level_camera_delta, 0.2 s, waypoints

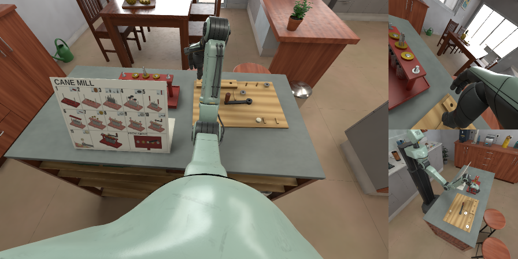R 11 474 657, 0 100 0, -32 0 95, 62, tips 20 17 149, 30 99 150, 8 98 150, -13 48 79. Base. Head 11 56. Camera 633, 0 83 56, 100 0 0

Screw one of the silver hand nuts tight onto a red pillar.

R551507508500511500484t500508500i500490500m500492500r500500500 B500500500
